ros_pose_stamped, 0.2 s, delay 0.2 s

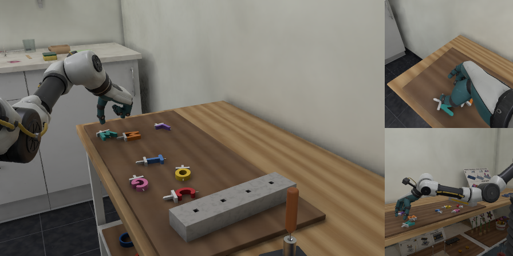R 719 -140 59, 25 27 -93, 75 -67 1, 33, tips 15 13 124, 15 80 126, 6 44 74, -10 40 66, -21 39 60. Base. Camera -251 -514 399, 93 13 -35, 13 -99 -3
pose: {position: {x: 0.7188, y: -0.1404, z: 0.0593}, orientation: {x: -0.896, y: -0.401, z: -0.173, w: 0.074}}
gripper: {position: 0.0335}
thumb: {thumb_x: 0.0147, thumb_y: 0.0132, thumb_z: 0.1243}
index: {index_x: 0.0153, index_y: 0.0799, index_z: 0.1256}
middle: {middle_x: 0.0063, middle_y: 0.0435, middle_z: 0.0743}
ring: {ring_x: -0.0097, ring_y: 0.0402, ring_z: 0.0665}
little: {little_x: -0.0212, little_y: 0.0392, little_z: 0.0598}
base: {forward: 0.0000, left: 0.0000, turn_left: 0.000}

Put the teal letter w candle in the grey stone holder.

pose: {position: {x: 0.6812, y: -0.1307, z: 0.0559}, orientation: {x: -0.892, y: -0.416, z: -0.161, w: 0.074}}
gripper: {position: 0.0337}
thumb: {thumb_x: 0.0145, thumb_y: 0.0136, thumb_z: 0.1246}
index: {index_x: 0.0154, index_y: 0.0800, index_z: 0.1256}
middle: {middle_x: 0.0060, middle_y: 0.0436, middle_z: 0.0747}
ring: {ring_x: -0.0098, ring_y: 0.0409, ring_z: 0.0661}
little: {little_x: -0.0207, little_y: 0.0392, little_z: 0.0594}
